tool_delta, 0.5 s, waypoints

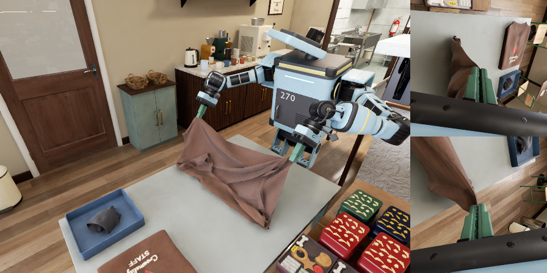R -29 536 1111, -43 83 -37, -68 -56 -47, 2. L 337 512 691, -46 81 -36, -73 -58 -36, 3. Base. Camera 1649, 0 51 86, 100 0 0

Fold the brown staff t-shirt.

R508584460473502497499 L517583461473504477502 B500500500
